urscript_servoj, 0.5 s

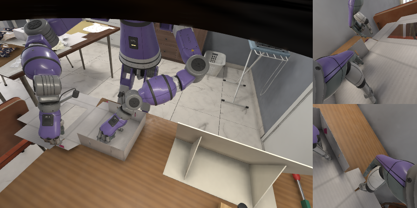R joints 84 27 -86 70 57 -59 28, 576 -122 62, -21 -18 -96, 91 32 -25, 13, tips 15 26 125, 15 65 125, 6 43 74, -10 40 66. L joints 70 35 -87 91 38 -37 42, 486 36 10, -4 -11 -99, -85 53 -3, 76, tips 14 18 120, 15 -103 124, 6 -43 74, -10 -40 66. Torso joints 493. Base. Camera 874 281 607, -75 -10 -66, -21 97 10
servoj([1.4684, 0.4736, -1.4943, 1.2219, 0.9943, -1.0332, 0.4881]) # right
rq_move(220) # right
set_thumb([0.015, 0.026, 0.125]) # right
set_index([0.015, 0.065, 0.125]) # right
set_middle([0.006, 0.043, 0.074]) # right
set_ring([-0.010, 0.040, 0.066]) # right
servoj([1.2277, 0.6088, -1.5245, 1.5801, 0.6606, -0.6403, 0.7416]) # left
rq_move(53) # left
set_thumb([0.014, 0.018, 0.120]) # left
set_index([0.015, -0.103, 0.124]) # left
set_middle([0.006, -0.043, 0.074]) # left
set_ring([-0.010, -0.040, 0.066]) # left
set_torso([0.493])
set_base([0.000, 0.000, 0.0000])

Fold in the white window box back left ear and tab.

servoj([1.4557, 0.3581, -1.4818, 0.9932, 1.0800, -1.0515, 0.3528]) # right
rq_move(218) # right
set_thumb([0.015, 0.027, 0.125]) # right
set_index([0.015, 0.066, 0.125]) # right
servoj([1.2255, 0.6014, -1.5375, 1.5631, 0.6750, -0.6452, 0.7313]) # left
rq_move(92) # left
set_thumb([0.013, 0.016, 0.121]) # left
set_index([0.016, -0.091, 0.127]) # left
set_middle([0.006, -0.043, 0.073]) # left
set_base([0.000, 0.000, 0.0002])
